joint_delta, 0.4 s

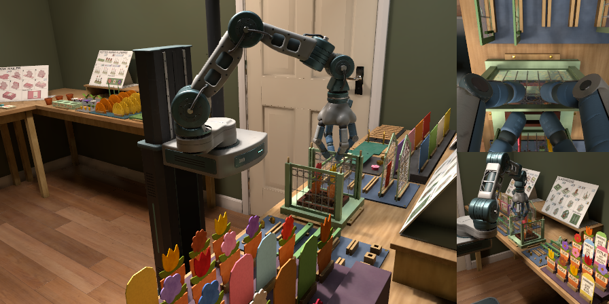R joints 75 -112 30 90 0 60 82, 443 103 153, 0 0 -100, 71 -70 0, 30, tips 0 -25 157, 24 0 157, 0 25 157, -25 0 158. Torso joints 592. Base. Camera 868 -980 552, -58 75 -32, 80 60 -4

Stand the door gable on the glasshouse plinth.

R452538472454500574444499t500500500i501500500m500500500r500500500 B500500500
